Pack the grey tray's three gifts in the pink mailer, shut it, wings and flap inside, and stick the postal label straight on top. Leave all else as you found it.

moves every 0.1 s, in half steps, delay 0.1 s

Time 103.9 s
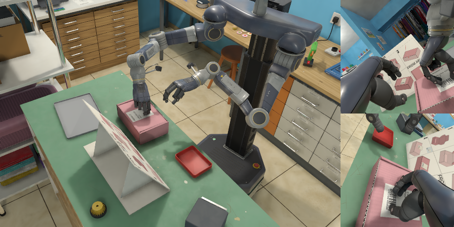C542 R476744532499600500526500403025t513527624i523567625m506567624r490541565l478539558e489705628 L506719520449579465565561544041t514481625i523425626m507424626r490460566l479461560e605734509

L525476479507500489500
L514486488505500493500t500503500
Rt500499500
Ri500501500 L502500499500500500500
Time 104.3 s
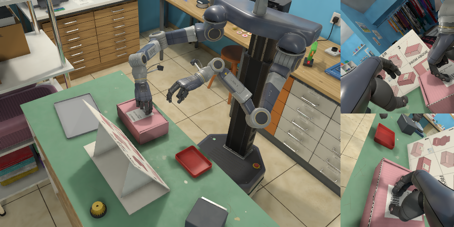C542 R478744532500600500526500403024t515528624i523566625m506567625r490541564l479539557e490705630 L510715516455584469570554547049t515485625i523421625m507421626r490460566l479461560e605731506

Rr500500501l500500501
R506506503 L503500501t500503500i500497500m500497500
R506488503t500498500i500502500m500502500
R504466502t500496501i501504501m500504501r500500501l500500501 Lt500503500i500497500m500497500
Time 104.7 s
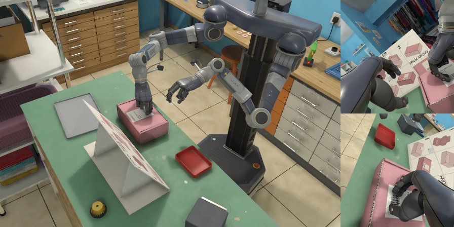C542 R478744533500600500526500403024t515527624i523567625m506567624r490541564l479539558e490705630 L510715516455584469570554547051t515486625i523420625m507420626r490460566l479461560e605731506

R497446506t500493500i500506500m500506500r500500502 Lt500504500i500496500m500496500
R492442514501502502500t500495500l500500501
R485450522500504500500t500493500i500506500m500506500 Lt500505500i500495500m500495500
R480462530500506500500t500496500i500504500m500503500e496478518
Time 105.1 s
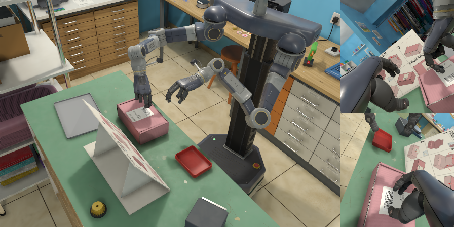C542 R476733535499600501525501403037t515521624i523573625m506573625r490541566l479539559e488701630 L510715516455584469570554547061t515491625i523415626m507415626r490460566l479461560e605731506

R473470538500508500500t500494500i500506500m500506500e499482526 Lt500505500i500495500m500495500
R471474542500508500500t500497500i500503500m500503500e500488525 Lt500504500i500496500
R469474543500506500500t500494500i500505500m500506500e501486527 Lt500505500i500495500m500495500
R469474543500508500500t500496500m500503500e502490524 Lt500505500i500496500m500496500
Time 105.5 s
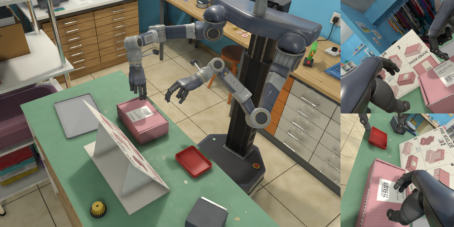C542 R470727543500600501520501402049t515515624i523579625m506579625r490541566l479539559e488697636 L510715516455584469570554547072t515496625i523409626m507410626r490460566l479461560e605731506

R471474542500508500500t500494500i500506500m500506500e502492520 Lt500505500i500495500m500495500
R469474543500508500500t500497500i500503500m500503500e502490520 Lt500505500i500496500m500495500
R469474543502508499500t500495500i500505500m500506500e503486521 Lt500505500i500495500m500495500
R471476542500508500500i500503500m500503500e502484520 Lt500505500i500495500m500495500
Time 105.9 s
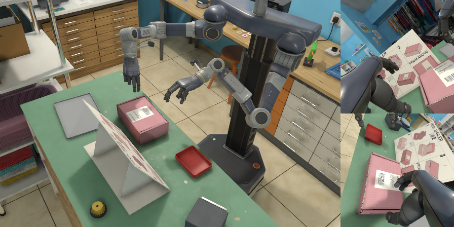C542 R463722552500600501514501401060t515509624i524584625m506584625r490541566l479539559e489695642 L510715516455584469570554547085t515503625i524403626m507403626r490460566l479461560e605731506

R473478538501506502500t500494500i500506500m500506500 Lt500504500i500496500m500496500
R478480531501504502500
R491488517
R500496504500502500500
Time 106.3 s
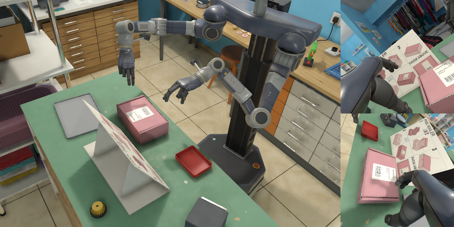C542 R457717560500600501510501400072t514504624i524590625m506591625r490541566l479539559e490692646 L510715516455584469570554547094t515508624i524398626m507399626r490460566l479461560e605731506

R503498501
hold
L503498501
hold
L504498500
L505496502
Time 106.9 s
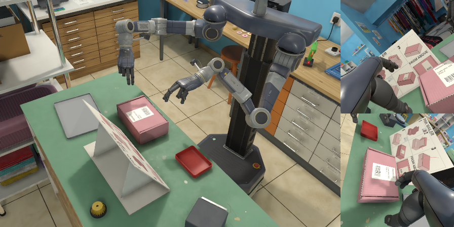C542 R457717560500600501509501400073t514503624i524591625m506591625r490541566l479539559e490692647 L510715516455584469570554547094t515508624i524398626m507399626r490460566l479461560e605731506

hold
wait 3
L503500498
hold
hold
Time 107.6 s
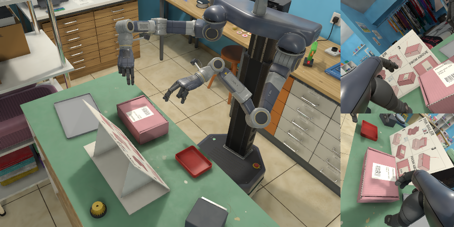C542 R457717560500600501509501400073t514503624i524591625m506591625r490541566l479539559e490692647 L510715516455584469570554547094t515508624i524398626m507399626r490460566l479461560e605731506

hold
hold
hold
hold
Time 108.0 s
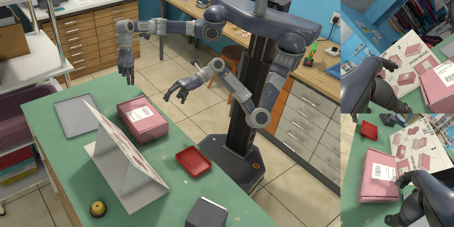C542 R457717560500600501509501400073t514503624i524591625m506591625r490541566l479539559e490692647 L510715516455584469570554547094t515508624i524398626m507399626r490460566l479461560e605731506

hold
hold
hold
hold
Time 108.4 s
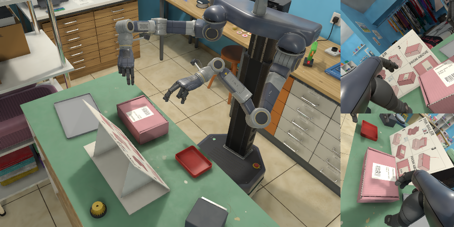C542 R457717560500600501509501400073t514503624i524591625m506591625r490541566l479539559e490692647 L510715516455584469570554547094t515508624i524398626m507399626r490460566l479461560e605731506

done
